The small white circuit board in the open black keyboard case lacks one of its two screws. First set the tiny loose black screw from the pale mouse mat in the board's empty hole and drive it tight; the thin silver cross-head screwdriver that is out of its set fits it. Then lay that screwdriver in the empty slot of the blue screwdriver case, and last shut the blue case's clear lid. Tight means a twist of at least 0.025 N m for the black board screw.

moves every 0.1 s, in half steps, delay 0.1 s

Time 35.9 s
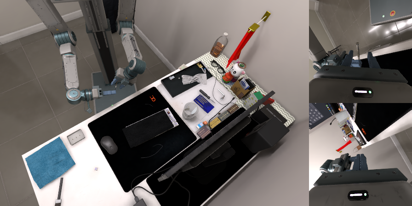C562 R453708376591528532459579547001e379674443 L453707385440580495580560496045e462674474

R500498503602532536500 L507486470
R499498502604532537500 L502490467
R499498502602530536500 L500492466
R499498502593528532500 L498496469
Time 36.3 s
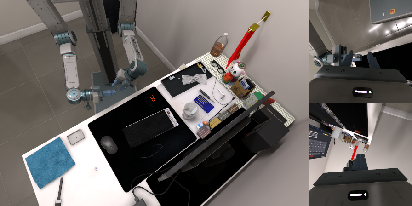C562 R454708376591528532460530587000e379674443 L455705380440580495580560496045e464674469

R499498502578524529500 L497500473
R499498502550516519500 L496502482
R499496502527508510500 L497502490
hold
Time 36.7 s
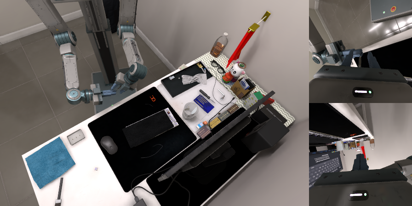C562 R453708375590528532470488595001e379674443 L454705376440580495580560496045e464674465

hold
R500498503 L499498502
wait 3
R499498502
L500496500
hold
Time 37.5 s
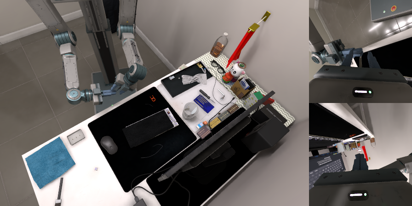C562 R454708376590528532471485594001e379674443 L454705376440580495580560496045e463674465

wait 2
L499498502500500500460
L499498502500500500460
L499498502498500499460
hold
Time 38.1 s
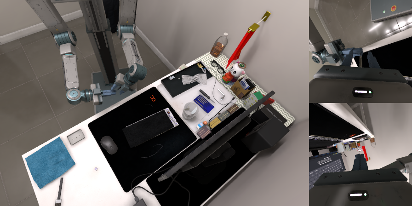C562 R453708376590528533471485594001e379674443 L454705375440580495580560496039e463674465

L499498502500500500472
hold
hold
hold
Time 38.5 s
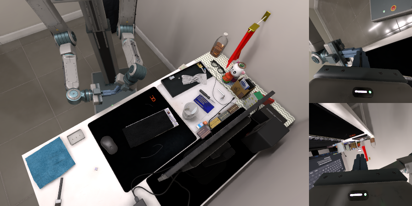C562 R453708376590528533471485594001e379674443 L454705375440580495580560496005e463674465

hold
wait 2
R500498503500500500519
hold
hold
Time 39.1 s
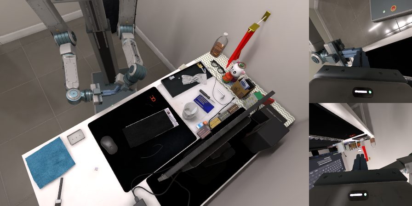C562 R453708376590528533471484594009e379674443 L454705375440580495580560496005e463674465

hold
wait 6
R496496499
R490494497 L500496503
R477490494 L502496504
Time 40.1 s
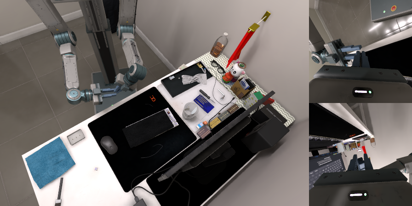C562 R453708375590528533471484594020e379674443 L454705375440580495580560496005e463674465

R468488490 L508494506
R470488491 L521490512500498500500
R476492493 L536486518501496498500
L555492530503486495500
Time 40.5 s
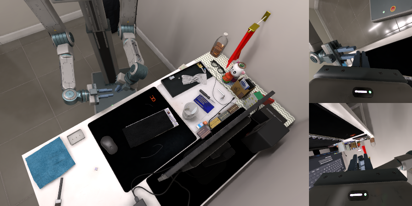C562 R448706374590528533471484594020e375675442 L457704377440580494580560497005e466675466

R494496501 L573500540507476490500
L583510549512466487500
L589516554516460484500
L591520555517458483500
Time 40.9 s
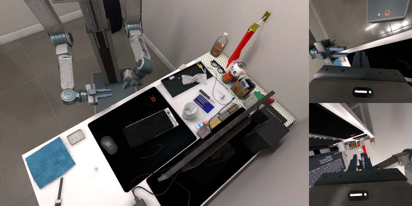C562 R448706374590528533471484594020e375675442 L470705383447584490583554514005e477676475

L593522556517456483500
L594522555516456482500
L594522557516456482500
L594520557516456482500
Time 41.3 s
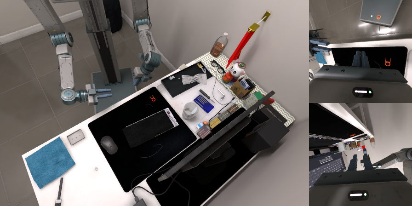C562 R448706374590528533471484594020e375675442 L485709392458590486581544539005e490674487

L593520559516456482500
L593520556516456482500
L593520559516456482500
L593520559517456483500
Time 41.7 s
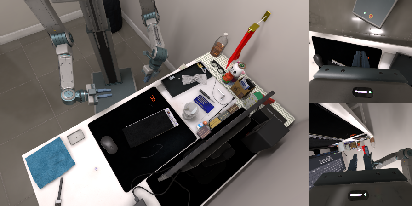C562 R448706374590528533471484594020e375675442 L500713401471595486572531562005e503670498

L593520559517456483500
L593520559516456482500
L595520560516456482500
L595520560516456482500
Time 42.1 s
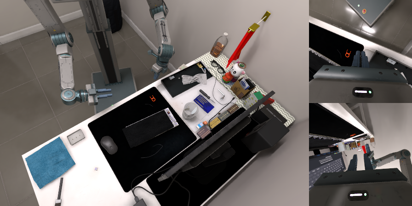C562 R448706374590528533471484594020e375675442 L516717411484598489557518580005e515663507

L595520560516456482500
L592520561517456483500
L589520558516458482500
L576524552513466485500
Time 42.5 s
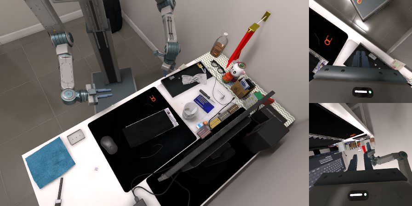C562 R448706374590528533471484594020e375675442 L531721421495600496536505593005e526656512

L561530541508476489500
L546536533505486493500
L533538523
L521530515
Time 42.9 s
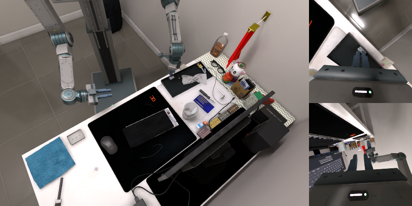C562 R448706374590528533471484594020e375675442 L540726426500600500526500596005e530653514

L513520509
L505508506500500500500
hold
hold
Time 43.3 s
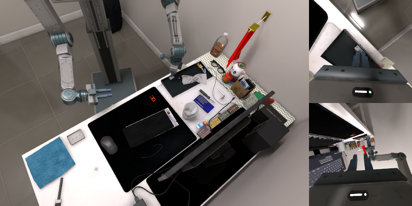C562 R448706374590528533471484594020e375675442 L542729427500600500526500597005e530652515

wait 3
R497498500
L497496500
hold
hold
R497498500 L497498500500472500500
L497498500500442500500
L497498500500408500500
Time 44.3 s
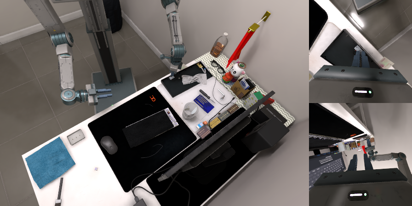C562 R448706374590528533471484594020e375675442 L542729427500600500519500598005e530653514

L498496499500386500500
L497496500500374500500
L499496502500368500500
L499498502500366500500
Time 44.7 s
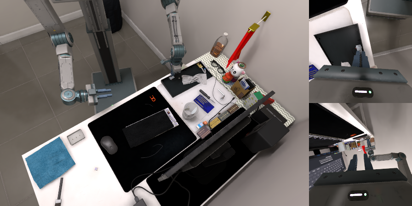C562 R448706373590528533471484594020e375675442 L542729427500600500458500591005e530653514

L499498502500366500500
L497498500498378499500
L497496500498398499500
L497496500498432499500
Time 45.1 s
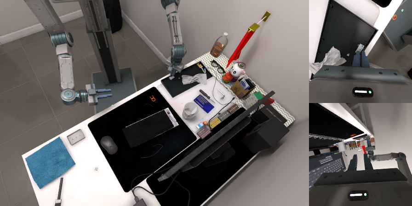C562 R448706373590528533471484594020e375675442 L542729427500600500409500541005e530653514

L499496502500464500500
hold
hold
hold
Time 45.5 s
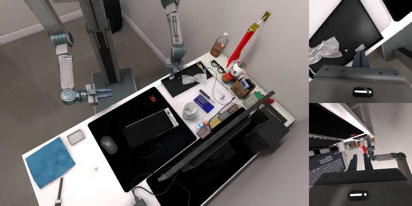C562 R448706373590528533471484594020e375675442 L542729427500600500402500519005e530653514

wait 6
L497500500
L497506500
L500510500
L500514500
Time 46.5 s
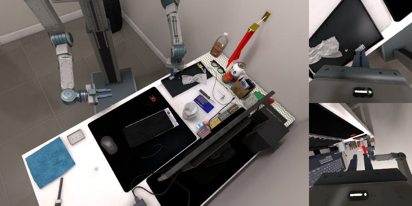C562 R448706373590528533471484594020e375675442 L542730427500600500402500519005e529653514

L500514500
L497514500
L499510502
L498508503
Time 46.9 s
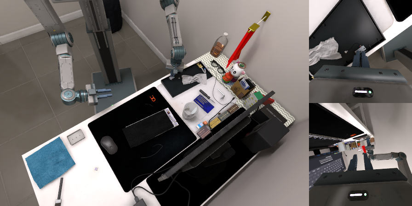C562 R448706373590528533471484594020e375675442 L542732427500600500402500519005e528654513

hold
L498508503500498500500
hold
hold
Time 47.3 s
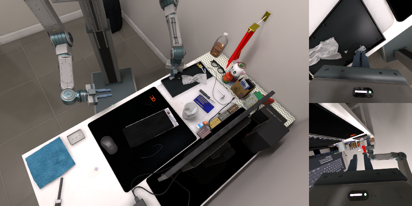C562 R448706374590528533471484594020e375675441 L542732427501600500402501519005e528654513

hold
L499508502500528500500
L499508502500560500500
L499508502502594501500
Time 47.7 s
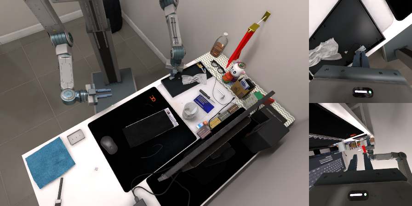C562 R448706374590528533471485594020e375675441 L542732427501600500405501531005e528654513

L499508502502618501500
L499508502502632501500
L499508502500638500500
L499508502500640500500
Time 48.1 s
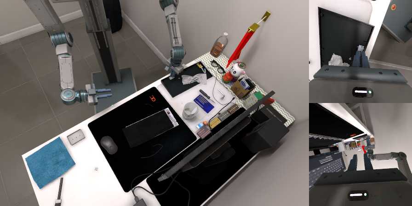C562 R448706374590528533471484594020e375675441 L542732427501600500446500584005e528654513

L497508500500640500500
L497508500502640501500
L497508500502640501500
L497508500502642501500
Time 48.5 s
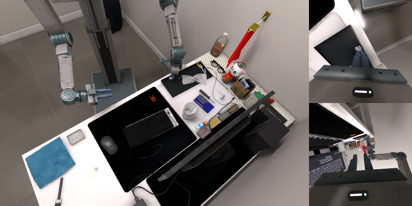C562 R448706374590528533471485594020e375675441 L542732427501600500520500598005e528655513

L497508500500642500500
L497508500500642500500
L497508500500642500500
L497508500502642501500
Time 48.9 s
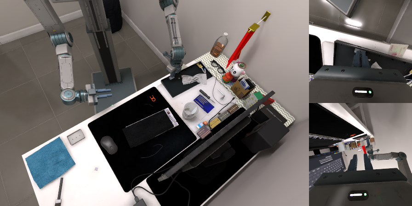C562 R448706374590528533471485594020e375675441 L542732427501600500584499554005e527655513

L497508500502640501500
L496508502502640501500
L496508502499640502500
L496508502499642502500
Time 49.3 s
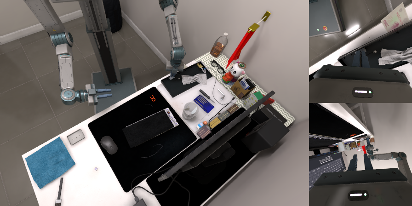C562 R448706374590528533471484594020e375675441 L542732427501600500598499480005e527655513

L496508502499642502500
L496508502500642500500
L496508502500642500500
L498508503500640500500
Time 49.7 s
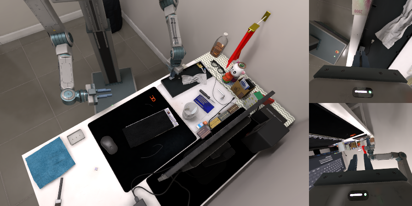C562 R448706374590528533471485594020e375675441 L542732427501600500554500416005e527655513

L498508503500640500500
L498508503500640500500
L498508503500642500500
L498508503502642501500
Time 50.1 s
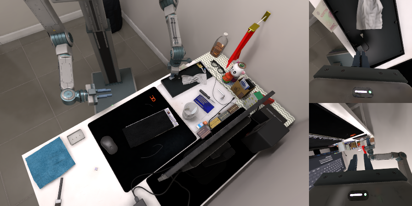C562 R448706374590528533471484594020e375675441 L542732427501600500480500402005e527655513

L498508503502640501500
L498508503502626501500
L498508503500606500500
L498508503500572500500
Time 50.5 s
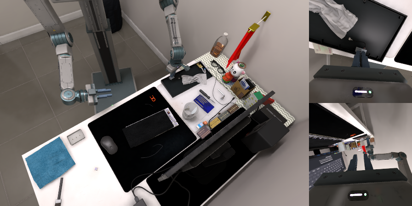C562 R448706374590528533471484594020e375675441 L542732427501600500420501439005e527655513

L498506503
L498500503
L498492503
L498486503
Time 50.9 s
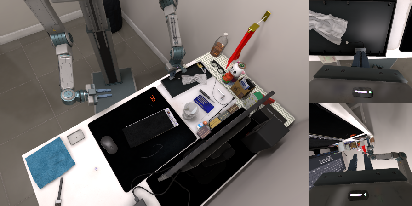C562 R448706373590528533471484594020e375675441 L542732427501600500411501454005e527654513

L499480502500496500500
L499482502500472500500
L497488500500442500500
L497494500499408502500
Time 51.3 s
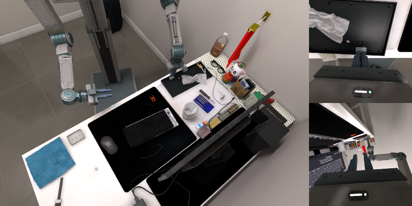C562 R448706374590528533471484594020e375675442 L542730427500600500418500443005e529653514

L497496500500384500500
L497498500500370500500
L497498500500364500500
L497498500500362500500
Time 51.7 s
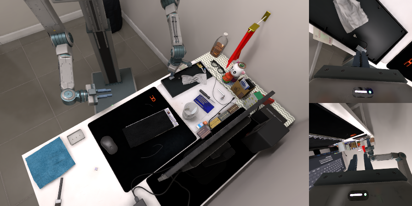C562 R448706373590528533471484594020e375675442 L542730427500600500472500404005e529653514

L497498500500362500500
L498498499500360500500
L498498499500360500500
L498498499500360500500
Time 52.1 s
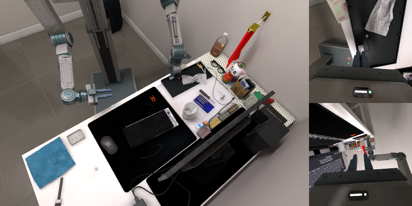C562 R448706373590528533471484594020e375675442 L542730427500600500548500412005e529653514

L499496502500360500500
L499496502500360500500
L499496502500360500500
L500498500500360500500
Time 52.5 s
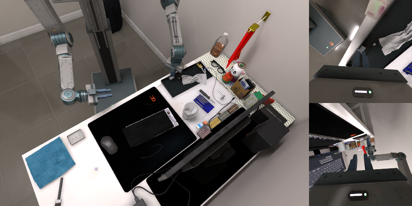C562 R448706373590528533471484594020e375675442 L542730427500600500596500472005e529653514

L500498500500360500500
L500498500500360500500
L499498502500360500500
L499498502500360500500
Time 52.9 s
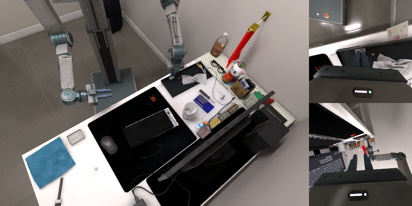C562 R448706373590528533471484594020e375675442 L542730427500600500588500548005e529653513

L499496502500360500500
L499496502500360500500
L499496502500360500500
L498498503500360500500
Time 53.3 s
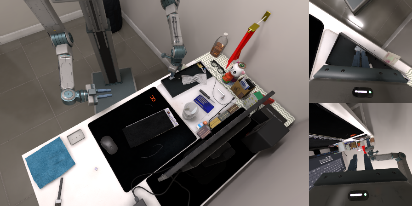C562 R448706373590528533471484594020e375675442 L542730427500600500528500596005e529653513

L498498503500360500500
L498498503500360500500
L498496503500360500500
L498496503500360500500
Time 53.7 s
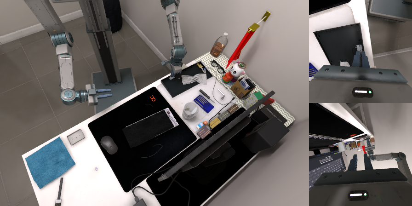C562 R448706373590528533471484594020e375675442 L542730427500600500452500588005e529653514

L499496502498364499500
L499498502498376499500
L499498502500394500500
L497498500500430500500
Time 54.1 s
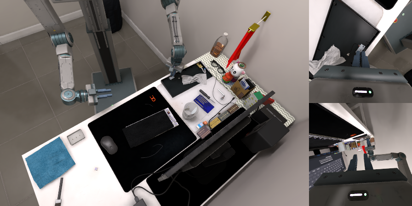C562 R448706373590528533471484594020e375675442 L542730427500600500406500535005e530653514

L497496500500462500500
hold
hold
hold
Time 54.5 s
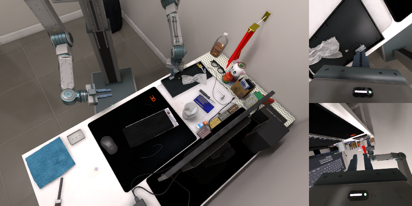C562 R448706373590528533471484594020e375675442 L542730427500600500402500519005e529653514

hold
L499502502
L498508503
L496514502
L496516502
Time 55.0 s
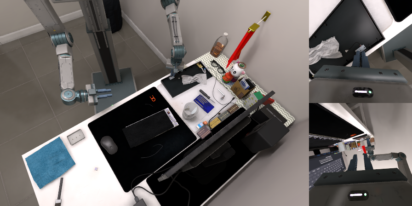C562 R448706373590528533471484594020e375675442 L542731427500600500402500519005e529653514

L497514500
L497510500
L499510502
hold
